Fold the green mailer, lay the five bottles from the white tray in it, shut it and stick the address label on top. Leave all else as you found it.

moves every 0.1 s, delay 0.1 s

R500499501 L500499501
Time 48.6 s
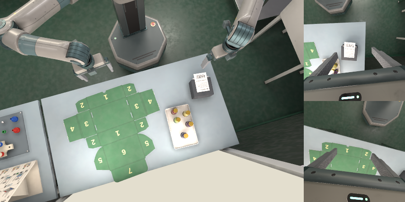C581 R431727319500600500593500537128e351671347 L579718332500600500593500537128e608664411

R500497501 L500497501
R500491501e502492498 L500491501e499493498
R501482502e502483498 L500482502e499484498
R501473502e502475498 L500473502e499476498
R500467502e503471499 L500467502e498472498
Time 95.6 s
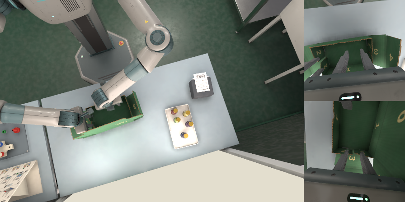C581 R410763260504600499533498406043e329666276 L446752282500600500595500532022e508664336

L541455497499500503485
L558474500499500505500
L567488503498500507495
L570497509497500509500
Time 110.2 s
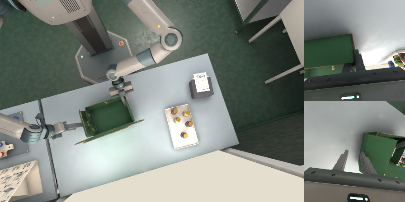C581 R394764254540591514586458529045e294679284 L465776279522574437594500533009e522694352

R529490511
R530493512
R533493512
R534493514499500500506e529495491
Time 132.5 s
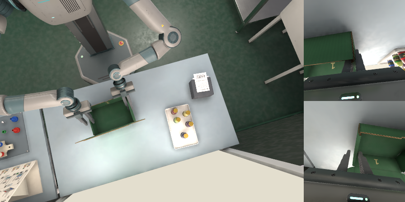C581 R410760258510594468595500532030e319681278 L467775279522575437595499532008e523720368

R546477514526499504482
R559486517519499501500
R565493518514500499494
R567497518511500498500
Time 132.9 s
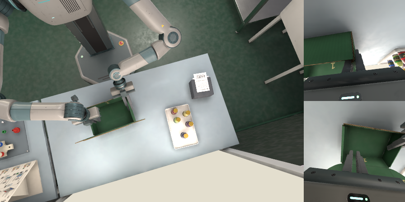C581 R428754262508600494595495532003e339678277 L467775279522575437595499532008e523720368

R567499518509500498495
R566502519506500498500
R566504520
R566506520501500499500
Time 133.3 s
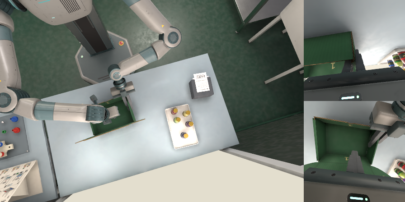C581 R452754268509600504594490531000e362681281 L467775279522575437595499532008e523720368

R553508516
R532513510
R512516504
R501516501
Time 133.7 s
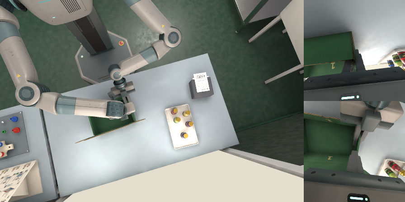C581 R466759272509600504594490531000e377683286 L467775279522575437595500532008e523720368

R498512500
R499507500
hold
hold
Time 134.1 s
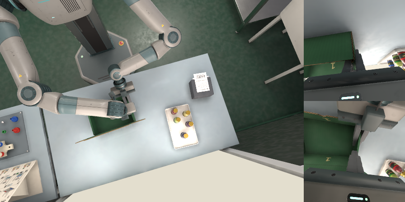C581 R466761272510599504594489531000e376685286 L467775279522574437595499532009e523720368

R498509500 L499502500
R499513500 L498505500
R499517500500500500500 L498507500
R499520500 L498510500
R499520500
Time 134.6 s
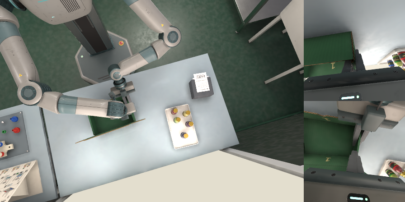C581 R466761272511599504594489531000e377685287 L467775279522574437595499532009e523720368

hold
hold
L498507500500500500500
hold
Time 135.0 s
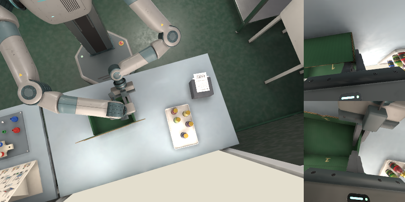C581 R466762272511599504594488532000e376686287 L467776279522574437595499532009e522721368

hold
hold
hold
L498506500500500499510
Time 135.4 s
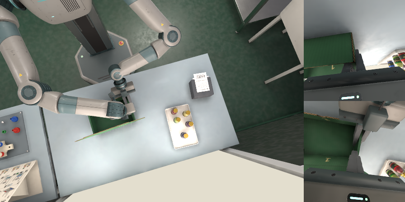C581 R466762272511599504594488531000e376686287 L467776279521574437595500532009e523721368

L498503500500500500507
L498499499
hold
hold
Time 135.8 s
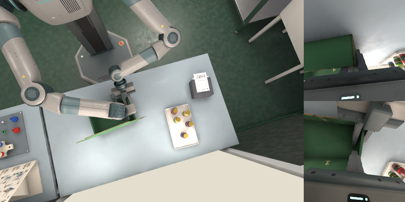C581 R467767271510599504594489531000e377688287 L467778278521575437595500533017e523721368

hold
R499496502
R499489501
R499479501
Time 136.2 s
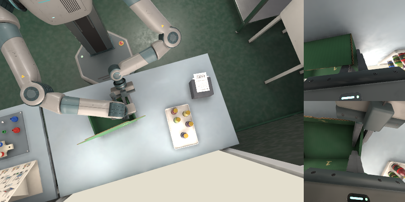C581 R466766272510599503594490531000e377687287 L467776279522575437595500533017e522721368

R499470501
R499469501 L498499501
R499477501
hold
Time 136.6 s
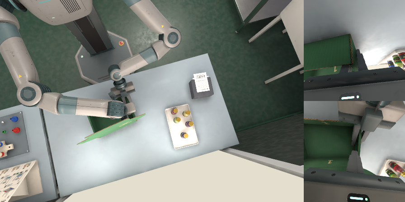C581 R466757272510599503594490532000e376682286 L466776279522574437595500532016e522721368

hold
hold
hold
hold
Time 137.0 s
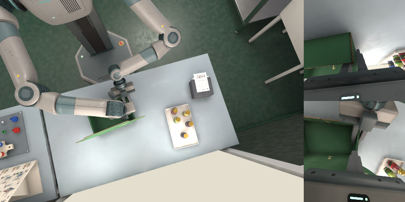C581 R466756272510599504594489531000e376682286 L467776278521574437595500532016e522721368

R475494501500504500500 L495476514501498500514
R452489501500508501500 L491453526501496500500
R435485500500511501500 L493435533502495502500
R430484501501512501510 L500433532502495505500
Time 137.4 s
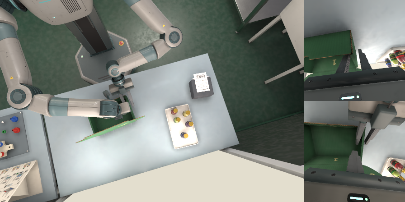C581 R454753272510600502596490524000e363680281 L465764285523575438594501535030e524717366

R431483499501514501506 L521445526503493513500
R434480496502517502510 L540461519503489521503
R438475490502523503500 L552477511503484528500
R442469484502529504520 L554487505503481530500
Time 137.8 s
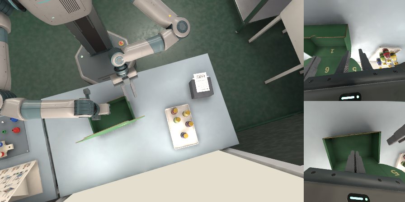C581 R431747270509600502600491504012e340676277 L476749292513581443586519547033e536707378

R446466478502533504500 L552493500504479531500
R449464474503535504511 L550495497505479531504
R452463472503536504500 L548496496505479532500
R454462472502537504510 L548495495505480531500
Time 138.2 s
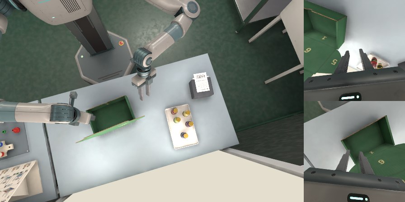C581 R413735262505600502593496464034e326669277 L494747291494586450560543568037e544702395

R457463471502537504500 L549495496505480531500
R462465469502537504506 L549494495505479531504
R475472462502536504500 L549494495505479531500
R491479455502535504500 L548495494505479531500
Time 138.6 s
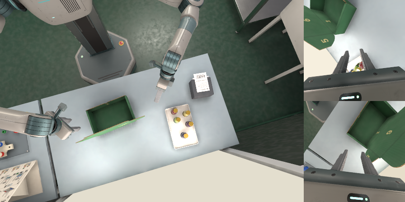C581 R401724252502600503572500430050e319664277 L509746290476584452527553580041e547701403

R510490449502533504500 L549494494504479531500
R522497448501529504500 L549494494504479531504
R520501463500519503500 L550493494505479531500
L550493494505480530500
